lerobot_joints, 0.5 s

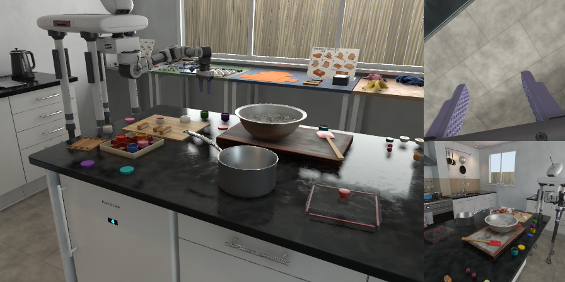R joints -85 98 80 115 78 95 80, 628 196 91, 1 0 -100, -93 37 -1, 62. Torso joints 655. Base. Camera 1641 -1589 557, -45 82 -36, 88 48 0
{"j1.pos": -85.4, "j2.pos": 98.3, "j3.pos": 79.9, "j4.pos": 115.5, "j5.pos": 78.5, "j6.pos": 94.9, "j7.pos": 80.5, "grip.pos": 57, "t1.pos": 654.7, "forward.pos": 0.0, "left.pos": 0.0, "turn_left.pos": 0.0}

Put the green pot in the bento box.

{"j1.pos": -70.2, "j2.pos": 102.5, "j3.pos": 81.6, "j4.pos": 111.7, "j5.pos": 75.5, "j6.pos": 92.6, "j7.pos": 52.1, "grip.pos": 57, "t1.pos": 654.6, "forward.pos": 0.0, "left.pos": 0.0, "turn_left.pos": 0.0}
